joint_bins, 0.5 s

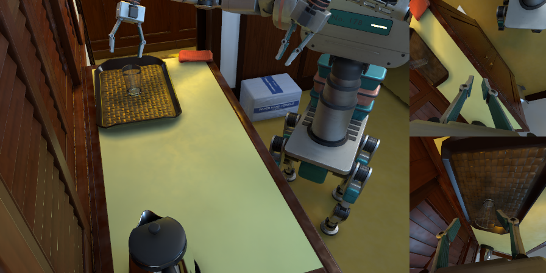R joints -15 81 46 73 -115 100 73, 498 -773 145, 57 15 -81, -69 63 -37, 98. L joints 120 -2 -80 94 -109 97 -115, 422 -166 250, 20 -31 -93, 12 95 -29, 24. Torso joints 241. Camera 1461 105 834, -65 -36 -67, -48 88 0

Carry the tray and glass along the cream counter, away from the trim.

117 118 155 115 115 141 32 174 95 124 118 130 86 83 144 43 128
